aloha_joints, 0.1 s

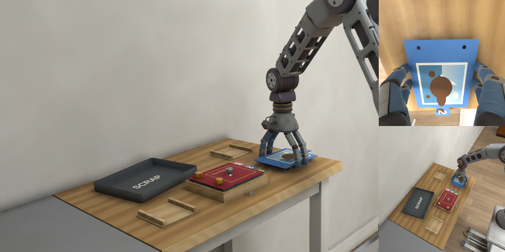R joints 19 27 109 0 44 -17, 785 -169 22, 0 0 -100, 100 -4 0, 125, tips 18 -70 147, 18 70 147, -18 70 147, -18 -70 147. Torso joints 374. Base. Camera -68 998 492, 72 -65 -24, -68 -73 -6
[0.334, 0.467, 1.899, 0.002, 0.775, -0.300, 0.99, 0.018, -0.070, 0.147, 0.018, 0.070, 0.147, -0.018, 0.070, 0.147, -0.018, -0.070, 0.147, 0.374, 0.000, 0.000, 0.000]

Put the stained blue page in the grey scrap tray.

[0.320, 0.439, 1.879, 0.002, 0.822, -0.286, 0.87, 0.018, -0.066, 0.148, 0.018, 0.063, 0.149, -0.018, 0.064, 0.149, -0.018, -0.062, 0.149, 0.374, 0.000, 0.000, 0.000]
